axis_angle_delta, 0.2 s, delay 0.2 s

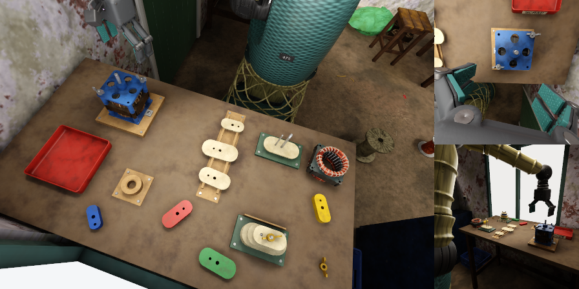R 586 -440 225, 0 0 -100, -25 -97 0, 112. Camera 979 -91 642, -44 -7 -89, -32 94 9

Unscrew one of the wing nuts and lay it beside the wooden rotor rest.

position: 0.7 1.3 -0.8; rotation: 0.01 -0.01 -1.00 39.0
